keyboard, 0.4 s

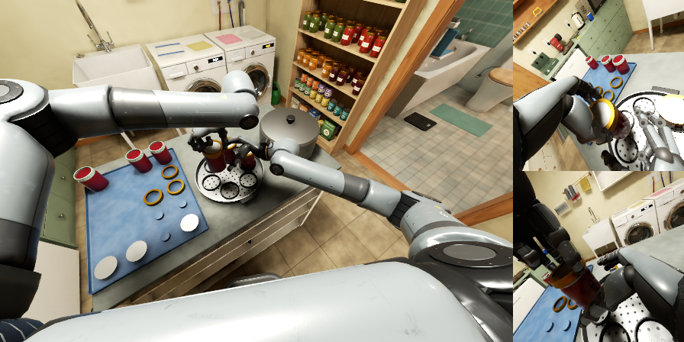R -110 473 414, -86 42 -29, -33 0 95, 96, tips 17 -13 122, 29 106 123, 6 107 124, -13 40 67. L -147 409 402, 0 100 0, 100 0 4, 64, tips 16 -6 124, 27 -87 125, 6 -88 125, -14 -43 56. Camera 643, 0 81 59, 100 0 0

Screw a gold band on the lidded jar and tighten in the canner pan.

R> a24 s10 k1 x8 thumb -1 10 2 index -2 -7 1 middle 0 -8 0 L> x15
